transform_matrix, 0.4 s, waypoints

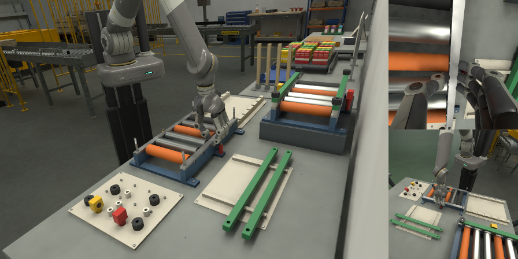R 559 187 70, 7 5 -100, 85 52 9, 14, tips 0 -20 176, 30 19 178, 0 18 178, -30 18 178. Base. Camera 1299 -231 538, -81 38 -45, 46 89 -8
matrix: -0.525 0.848 0.074 0.559 0.851 0.523 0.046 0.187 0.000 0.087 -0.996 0.070; gripper: 0.014; thumb: 0.000 -0.020 0.176; index: 0.030 0.019 0.178; middle: 0.000 0.018 0.178; ring: -0.030 0.018 0.178
base: 0.000 0.000 0.000

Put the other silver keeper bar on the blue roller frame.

matrix: -0.525 0.848 0.073 0.559 0.851 0.523 0.044 0.187 -0.001 0.085 -0.996 0.070; gripper: 0.015; thumb: 0.000 -0.021 0.176; index: 0.030 0.020 0.178; middle: 0.000 0.019 0.178; ring: -0.030 0.019 0.178
